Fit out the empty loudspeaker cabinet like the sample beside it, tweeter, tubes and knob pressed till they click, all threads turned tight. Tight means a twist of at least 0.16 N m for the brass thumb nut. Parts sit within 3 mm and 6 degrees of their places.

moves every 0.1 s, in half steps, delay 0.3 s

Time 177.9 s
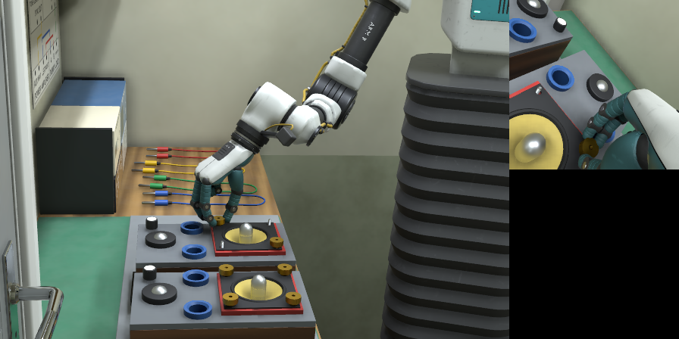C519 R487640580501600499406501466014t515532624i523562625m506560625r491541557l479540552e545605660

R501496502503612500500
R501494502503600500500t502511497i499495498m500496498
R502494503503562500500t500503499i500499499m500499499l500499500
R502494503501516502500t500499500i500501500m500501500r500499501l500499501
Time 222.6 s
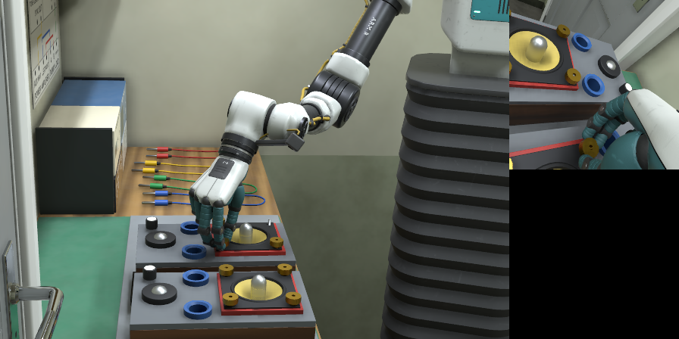C519 R490640556501600500439500421014t515532624i524562625m506560624r491540560l479540555e544599645

R501496502501588502500t501508498i499496499m500497499r500501500
R501494502501548502500t500501500i500501500m500500499r501500501l500500501
R500496503502492499500t500498500i500503500m500502500
R500496503502436499500t501496500i500505500m500504500
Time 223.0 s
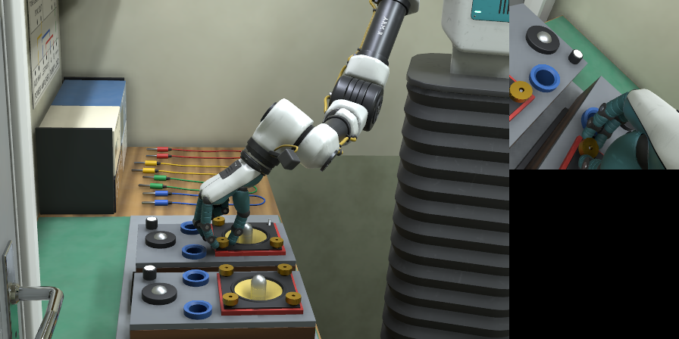C519 R490640556500600499401500487014t515532624i524562625m506560625r490540558l478541553e554596631

R501496502500400500500t501496500i500505500m500505500
R504496502500388500500i500503500
R504496502500388500500
R503496500500394500500m500502500r499500503l500500502
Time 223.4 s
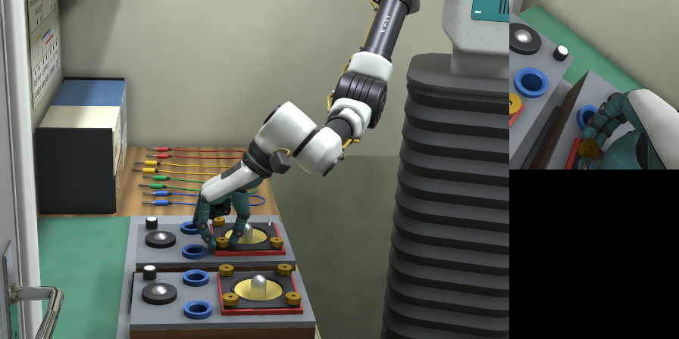C519 R490639556500600500401500487020t515528624i524564625m506562625r491540559l478541553e554596630

R503496498500400500500t500499500m500502501
R503494498498404501500i500501501l501498503
R503496500499406498500t500503500i500499500m501499500r500501505l501498505
R504496502499408498500t500505500i500496500m501495500
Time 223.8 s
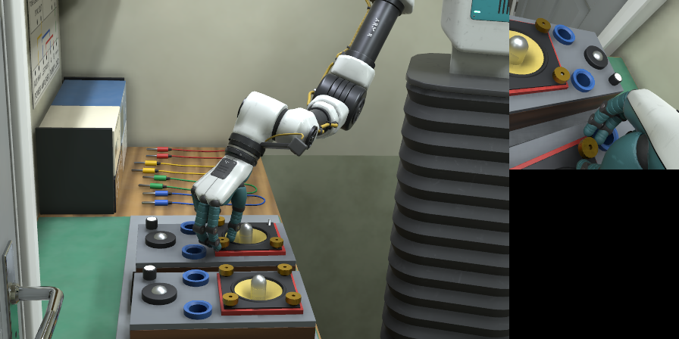C519 R490640556500600501447500415026t515526624i524567625m506566625r490540560l478541554e542598646

R504496502499412498500i500495500
R503494500499422498500t500504500i500496500m500495500
R503494500499454498500t500501500i500501500m500499500
R503494500500494500500t500507498i499498499m499497498r500500499l500500499
